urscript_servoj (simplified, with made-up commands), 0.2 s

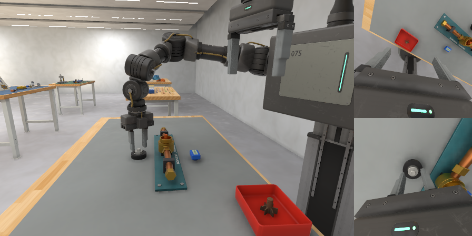R joints 103 31 -122 82 -66 14 -143, 595 -312 47, 0 0 -100, -97 -24 0, 40. L joints 156 1 -140 107 -26 51 -164, 451 80 329, 0 0 -100, 0 -100 0, 110. Torso joints 702. Base. Camera 753 389 331, -40 -88 -24, -91 41 1
right: servoj([1.7904, 0.5329, -2.1366, 1.4238, -1.1487, 0.2502, -2.4930])
right: rq_move(163)
left: servoj([2.7175, 0.0160, -2.4396, 1.8732, -0.4581, 0.8943, -2.8546])
left: rq_move(0)
set_torso([0.702])
set_base([0.000, 0.000, 0.0000])

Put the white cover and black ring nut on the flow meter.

right: servoj([1.7759, 0.5291, -2.1377, 1.4173, -1.1393, 0.2423, -2.4933])
set_base([0.000, 0.000, -0.0002])
